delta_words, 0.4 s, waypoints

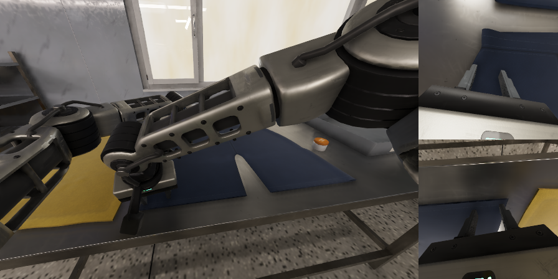R -137 309 239, -11 94 32, -94 0 -33, 48. L -107 308 603, 6 84 54, 99 0 -10, 50. Base. Head 10 30. Camera 326, 0 50 87, 100 0 0

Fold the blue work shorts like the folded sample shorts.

R down 3 tipaway 0 L down 3 away 1 B500500500
